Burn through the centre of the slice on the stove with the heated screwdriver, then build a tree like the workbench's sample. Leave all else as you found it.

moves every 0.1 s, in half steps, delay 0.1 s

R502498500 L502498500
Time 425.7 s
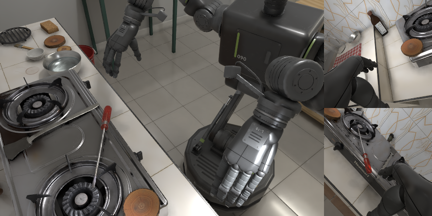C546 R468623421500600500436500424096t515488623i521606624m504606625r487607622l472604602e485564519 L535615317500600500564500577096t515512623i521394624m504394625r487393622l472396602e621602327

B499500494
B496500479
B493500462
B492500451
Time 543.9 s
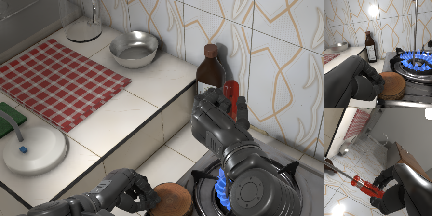C543 R519636399538503592408499538017t515531624i524563625m506563626r490543556l478541551e517645270 L482696395563576516478538410000t514458623i522449626m504450625r487449622l472447609e371670341

hold
hold
hold
hold
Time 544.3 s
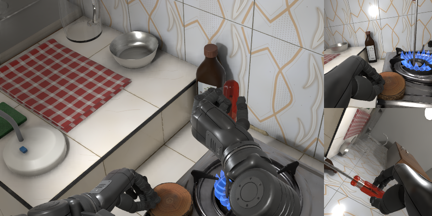C543 R519636399538503592408499538017t515531624i524563625m506563626r490543556l478541551e517645270 L482696395563576516478538410000t514458623i522449626m504450625r487449622l472447609e371670341

hold
hold
hold
hold
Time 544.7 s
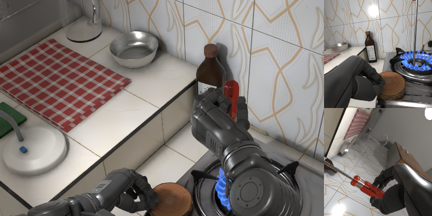C543 R519636399538503592408499538017t515531624i524563625m506563626r490543556l478541551e517645270 L482696395563576516478538410000t514458623i522449626m504450625r487449622l472447609e371670341

hold
hold
hold
hold
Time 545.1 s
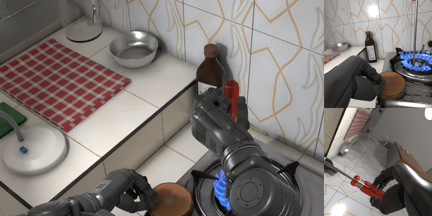C543 R519636399538503592408499538017t515531624i524563625m506563626r490543556l478541551e517645270 L482696395563576516478538410000t514458623i522449626m504450625r487449622l472447609e371670341

hold
hold
hold
hold
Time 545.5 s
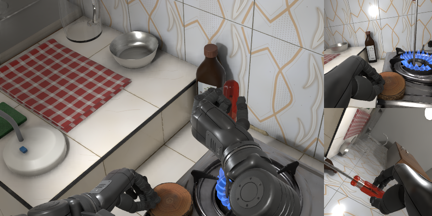C543 R519636399538503592408499538017t515531624i524563625m506563626r490543556l478541551e517645270 L482696395563576516478538410000t514458623i522449626m504450625r487449622l472447609e371670341

hold
hold
hold
hold
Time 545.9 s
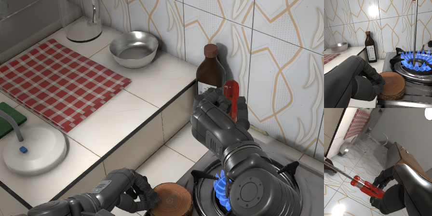C543 R519636399538503592408499538017t515531624i524563625m506563626r490543556l478541551e517645270 L482696395563576516478538410000t514458623i522449626m504450625r487449622l472447609e371670341

hold
hold
hold
hold
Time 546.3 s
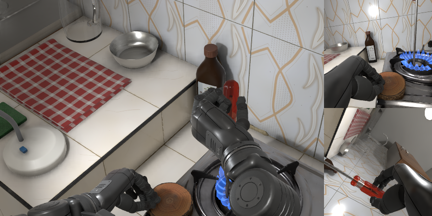C543 R519636399538503592408499538017t515531624i524563625m506563626r490543556l478541551e517645270 L482696395563576516478538410000t514458623i522449626m504450625r487449622l472447609e371670341

hold
hold
hold
hold
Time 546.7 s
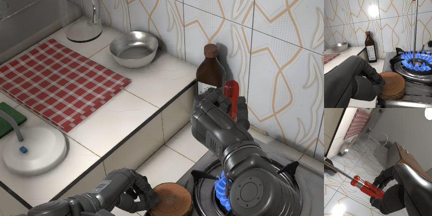C543 R519636399538503592408499538017t515531624i524563625m506563626r490543556l478541551e517645270 L482696395563576516478538410000t514458623i522449626m504450625r487449622l472447609e371670341

hold
Rt504524491i498487495m500487494
hold
hold
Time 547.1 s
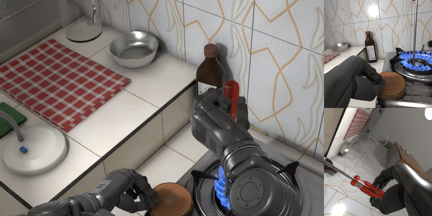C543 R519636399538503592408499538017t516531624i524563625m507563625r490543556l478541551e517645270 L482696395563576516478538410000t514458623i522449626m504450625r487449622l472447609e371670341

hold
hold
hold
hold
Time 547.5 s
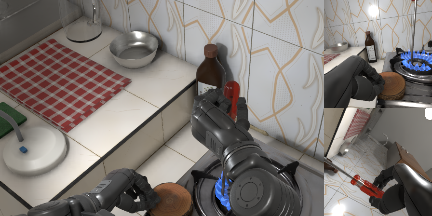C543 R519636399538503592408499538017t517530624i524563625m507563625r490543556l478541551e517645270 L482696395563576516478538410000t514458623i522449626m504450625r487449622l472447609e371670341

hold
hold
hold
Rt501525491m498488495
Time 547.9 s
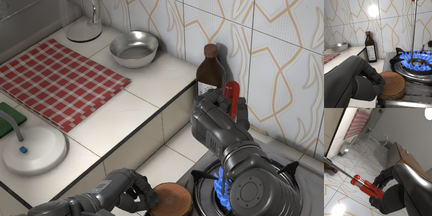C543 R519636399538503592408499538017t517530624i524563625m507563625r490543556l478541551e517645270 L482696395563576516478538410000t514458623i522449626m504450625r487449622l472447609e371670341

hold
hold
hold
hold
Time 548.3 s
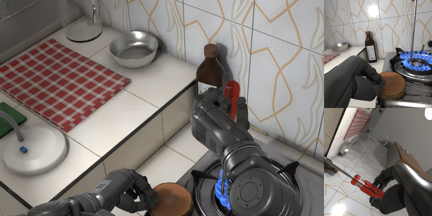C543 R519636399538503592408499538017t516530624i524563625m505563625r490543556l478541551e517645270 L482696395563576516478538410000t514458623i522449626m504450625r487449622l472447609e371670341

hold
hold
hold
hold
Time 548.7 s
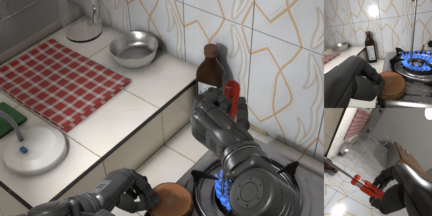C543 R519636399538503592408499538017t516530624i524563625m505563625r490543556l478541551e517645270 L482696395563576516478538410000t514458623i522449626m504450625r487449622l472447609e371670341

hold
hold
hold
hold
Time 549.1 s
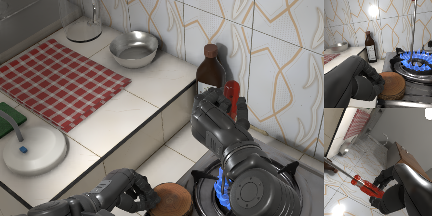C543 R519636399538503592408499538017t516530624i524563625m505563625r490543556l478541551e517645270 L482696395563576516478538410000t514458623i522449626m504450625r487449622l472447609e371670341

hold
Rt500525491i498487496
hold
hold
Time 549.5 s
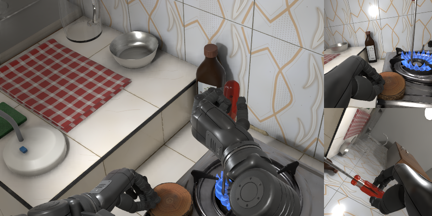C543 R519636399538503592408499538017t515531624i524563625m505563625r490543556l478541551e517645270 L482696395563576516478538410000t514458623i522449626m504450625r487449622l472447609e371670341

hold
hold
hold
hold
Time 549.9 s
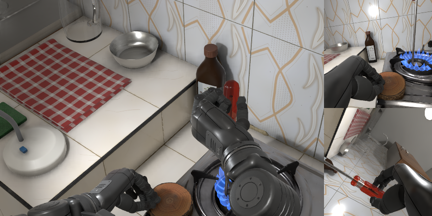C543 R519636399538503592408499538017t515530624i524563625m505563625r490543556l478541551e517645270 L482696395563576516478538410000t514458623i522449626m504450625r487449622l472447609e371670341

hold
hold
hold
hold
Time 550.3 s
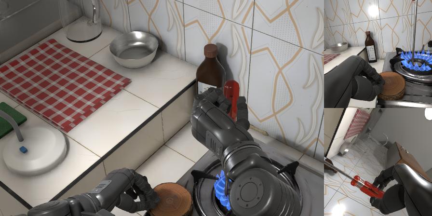C543 R519636399538503592408499538017t515530624i524563625m505563625r490543556l478541551e517645270 L482696395563576516478538410000t514458623i522449626m504450625r487449622l472447609e371670341

hold
hold
hold
hold
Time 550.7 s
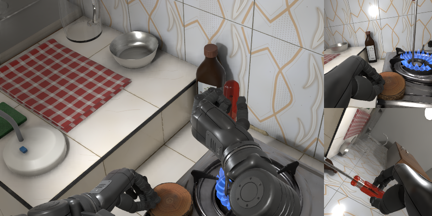C543 R519636399538503592408499538017t515530624i524563625m505563625r490543556l478541551e517645270 L482696395563576516478538410000t514458623i522449626m504450625r487449622l472447609e371670341

hold
hold
hold
hold
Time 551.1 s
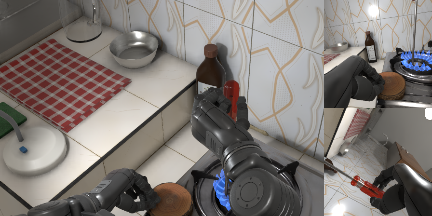C543 R519636399538503592408499538017t515530624i524563625m505563625r490543556l478541551e517645270 L482696395563576516478538410000t514458623i522449626m504450625r487449622l472447609e371670341

hold
hold
hold
hold
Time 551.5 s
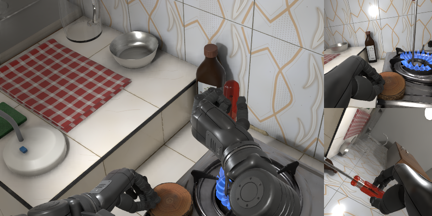C543 R519636399538503592408499538017t515530624i524563625m505563625r490543556l478541551e517645270 L482696395563576516478538410000t514458623i522449626m504450625r487449622l472447609e371670341

hold
hold
Rm500489496
hold
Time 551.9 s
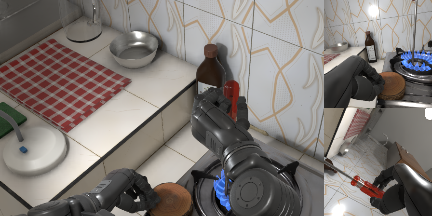C543 R519636399538503592408499538017t515530624i524563625m505563625r490543556l478541551e517645270 L482696395563576516478538410000t514458623i522449626m504450625r487449622l472447609e371670341

hold
hold
hold
hold
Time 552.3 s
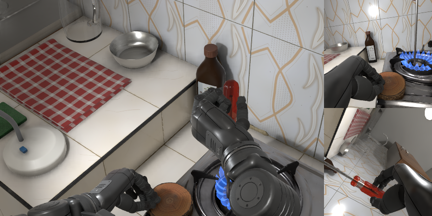C543 R519636399538503592408499538017t515531624i524563625m506563626r490543556l478541551e517645270 L482696395563576516478538410000t514458623i522449626m504450625r487449622l472447609e371670341

hold
hold
hold
hold
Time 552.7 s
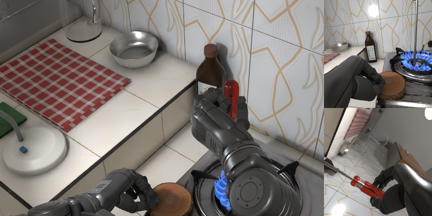C543 R519636399538503592408499538017t515531624i524563625m506563626r490543556l478541551e517645270 L482696395563576516478538410000t514458623i522449626m504450625r487449622l472447609e371670341

hold
hold
hold
hold
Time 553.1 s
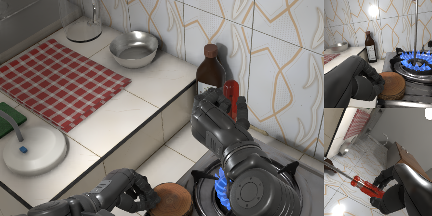C543 R519636399538503592408499538017t515531624i524563625m506563626r490543556l478541551e517645270 L482696395563576516478538410000t514458623i522449626m504450625r487449622l472447609e371670341

hold
hold
hold
hold
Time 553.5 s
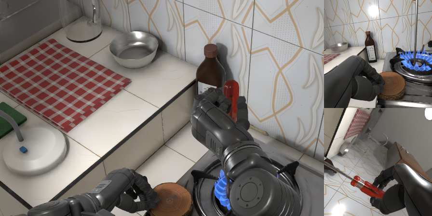C543 R519636399538503592408499538017t515531624i524563625m506563626r490543556l478541551e517645270 L482696395563576516478538410000t514458623i522449626m504450625r487449622l472447609e371670341

Rt503525491m500488495
hold
hold
hold
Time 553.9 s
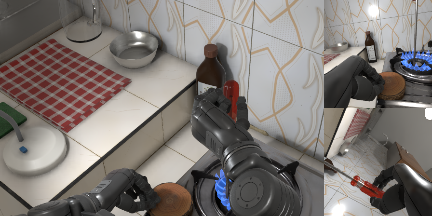C543 R519636399538503592408499538017t515531624i524563625m507563626r490543556l478541551e517645270 L482696395563576516478538410000t514458623i522449626m504450625r487449622l472447609e371670341

hold
hold
hold
hold
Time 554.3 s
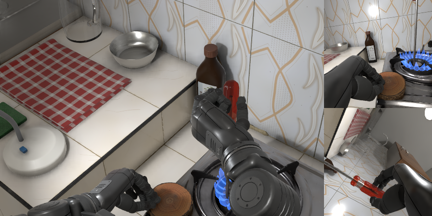C543 R519636399538503592408499538017t515531624i524563625m507563626r490543556l478541551e517645270 L482696395563576516478538410000t514458623i522449626m504450625r487449622l472447609e371670341

hold
hold
hold
hold
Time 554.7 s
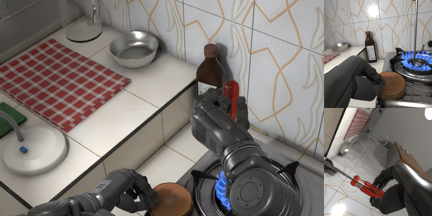C543 R519636399538503592408499538017t515531624i524563625m507563626r490543556l478541551e517645270 L482696395563576516478538410000t514458623i522449626m504450625r487449622l472447609e371670341

hold
hold
hold
hold
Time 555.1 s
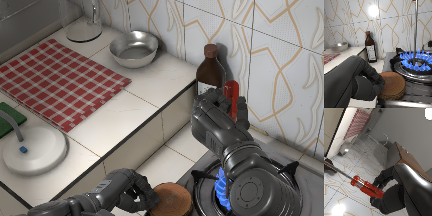C543 R519636399538503592408499538017t515531624i524563625m507563626r490543556l478541551e517645270 L482696395563576516478538410000t514458623i522449626m504450625r487449622l472447609e371670341

hold
hold
hold
hold
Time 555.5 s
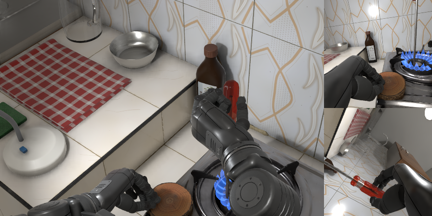C543 R519636399538503592408499538017t515531624i524563625m507563626r490543556l478541551e517645270 L482696395563576516478538410000t514458623i522449626m504450625r487449622l472447609e371670341

hold
hold
hold
hold
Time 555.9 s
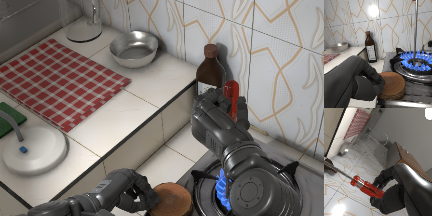C543 R519636399538503592408499538017t515531624i524563625m507563626r490543556l478541551e517645270 L482696395563576516478538410000t514458623i522449626m504450625r487449622l472447609e371670341

hold
hold
hold
hold
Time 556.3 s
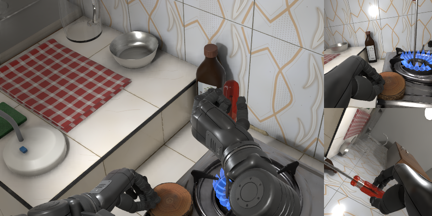C543 R519636399538503592408499538017t515531624i524563625m507563626r490543556l478541551e517645270 L482696395563576516478538410000t514458623i522449626m504450625r487449622l472447609e371670341

hold
hold
hold
hold
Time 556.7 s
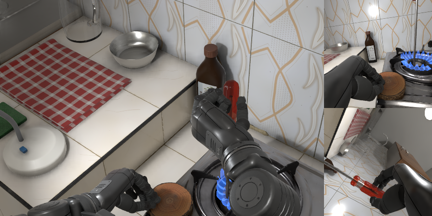C543 R519636399538503592408499538017t515531624i524563625m507563626r490543556l478541551e517645270 L482696395563576516478538410000t514458623i522449626m504450625r487449622l472447609e371670341

hold
hold
hold
hold
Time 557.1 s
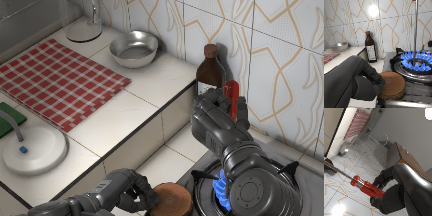C543 R519636399538503592408499538017t515531624i524563625m507563626r490543556l478541551e517645270 L482696395563576516478538410000t514458623i522449626m504450625r487449622l472447609e371670341

hold
hold
hold
hold
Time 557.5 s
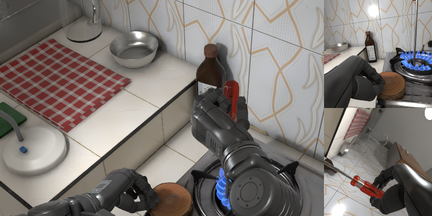C543 R519636399538503592408499538017t515531624i524563625m507563626r490543556l478541551e517645270 L482696395563576516478538410000t514458623i522449626m504450625r487449622l472447609e371670341

hold
hold
hold
hold
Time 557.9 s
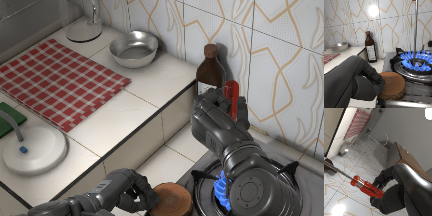C543 R519636399538503592408499538017t515531624i524563625m507563626r490543556l478541551e517645270 L482696395563576516478538410000t514458623i522449626m504450625r487449622l472447609e371670341

hold
hold
hold
hold
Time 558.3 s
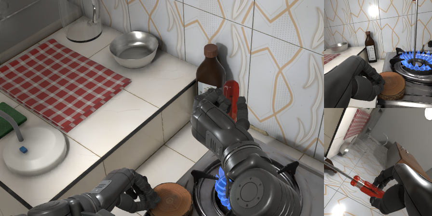C543 R519636399538503592408499538017t515531624i524563625m507563626r490543556l478541551e517645270 L482696395563576516478538410000t514458623i522449626m504450625r487449622l472447609e371670341

hold
hold
hold
hold
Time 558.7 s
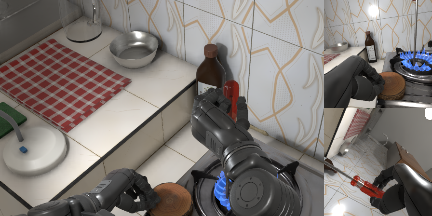C543 R519636399538503592408499538017t515531624i524563625m507563626r490543556l478541551e517645270 L482696395563576516478538410000t514458623i522449626m504450625r487449622l472447609e371670341

hold
hold
Rt504525490
hold
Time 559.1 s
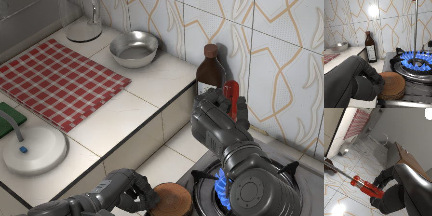C543 R519636399538503592408499538017t515531624i524563625m507563626r490543556l478541551e517645270 L482696395563576516478538410000t514458623i522449626m504450625r487449622l472447609e371670341

hold
hold
hold
hold
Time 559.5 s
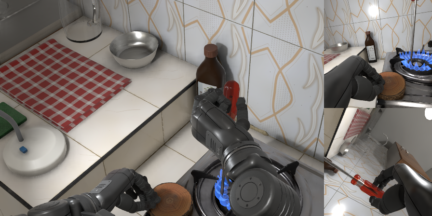C543 R519636399538503592408499538017t517531624i524563626m507563626r490543556l478541551e517645270 L482696395563576516478538410000t514458623i522449626m504450625r487449622l472447609e371670341

Rt501524491
hold
hold
hold
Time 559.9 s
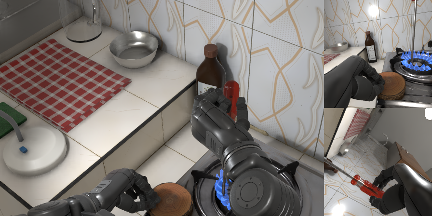C543 R519636399538503592408499538017t516531624i524563626m507563626r490543556l478541551e517645270 L482696395563576516478538410000t514458623i522449626m504450625r487449622l472447609e371670341

hold
hold
hold
hold
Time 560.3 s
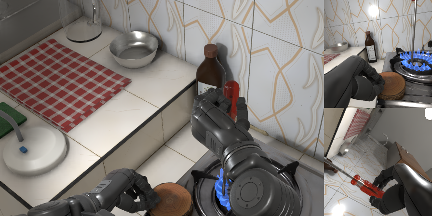C543 R519636399538503592408499538017t516531624i524563626m507563626r490543556l478541551e517645270 L482696395563576516478538410000t514458623i522449626m504450625r487449622l472447609e371670341

hold
hold
hold
hold
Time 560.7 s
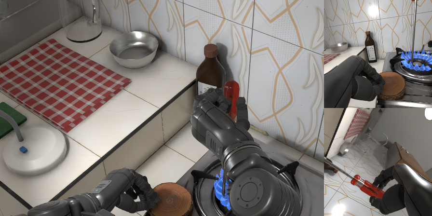C543 R519636399538503592408499538017t516531624i524563626m507563626r490543556l478541551e517645270 L482696395563576516478538410000t514458623i522449626m504450625r487449622l472447609e371670341

hold
hold
hold
hold
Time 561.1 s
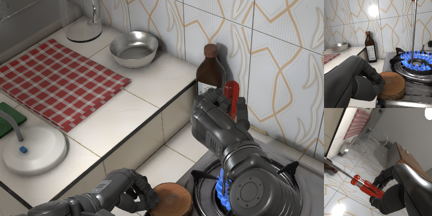C543 R519636399538503592408499538017t516531624i524563626m507563626r490543556l478541551e517645270 L482696395563576516478538410000t514458623i522449626m504450625r487449622l472447609e371670341

hold
hold
hold
hold
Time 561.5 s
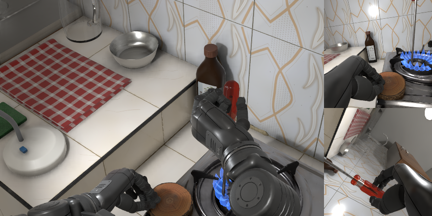C543 R519636399538503592408499538017t516531624i524563626m507563626r490543556l478541551e517645270 L482696395563576516478538410000t514458623i522449626m504450625r487449622l472447609e371670341

hold
hold
hold
hold
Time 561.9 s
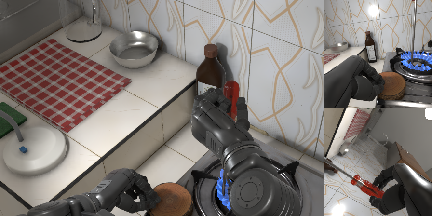C543 R519636399538503592408499538017t516531624i524563626m507563626r490543556l478541551e517645270 L482696395563576516478538410000t514458623i522449626m504450625r487449622l472447609e371670341

hold
hold
hold
Rt500524491m499487494
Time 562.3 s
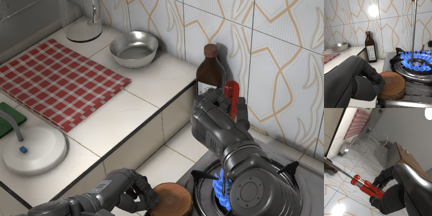C543 R519636399538503592408499538017t516531624i524563626m507563626r490543556l478541551e517645270 L482696395563576516478538410000t514458623i522449626m504450625r487449622l472447609e371670341

hold
hold
hold
hold
